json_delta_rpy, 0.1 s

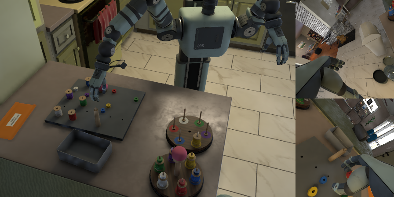R 433 -552 112, 0 -1 -100, 84 -54 1, 42, tips 13 12 104, 20 67 105, 6 66 105, -8 34 55. L 446 167 280, 0 0 -100, -96 -29 0, 81, tips 13 10 103, 18 -89 104, 3 -89 105, -11 -90 102. Base. Camera 1383 -436 910, -75 7 -66, 9 100 0

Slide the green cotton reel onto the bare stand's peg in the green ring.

{"right": {"position": {"x": -13.0, "y": -19.7, "z": -4.8}, "rotation": {"roll": 0.1, "pitch": 0.0, "yaw": -1.6}}}
